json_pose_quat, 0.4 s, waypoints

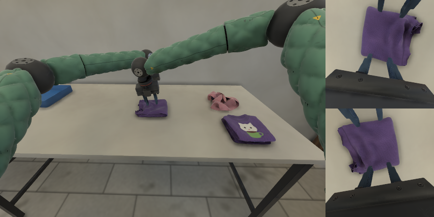R 784 31 86, 20 -18 -96, -5 -98 17, 40. L 907 25 87, -19 -16 -97, 5 98 -17, 43. Base. Camera 154 -3 441, 85 -3 -53, -4 -100 0
{"right": {"position": [0.784, 0.031, 0.086], "rotation": [0.087, 0.991, -0.016, 0.104], "gripper": 0.040}, "left": {"position": [0.907, 0.025, 0.087], "rotation": [0.091, -0.031, -0.992, 0.084], "gripper": 0.043}, "base": [0.000, 0.000, 0.000]}

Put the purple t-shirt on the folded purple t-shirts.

{"right": {"position": [0.782, -0.030, 0.065], "rotation": [0.006, 0.995, -0.024, 0.101]}, "left": {"position": [0.903, -0.035, 0.066], "rotation": [0.089, -0.024, -0.996, 0.003]}, "base": [0.000, 0.000, 0.001]}
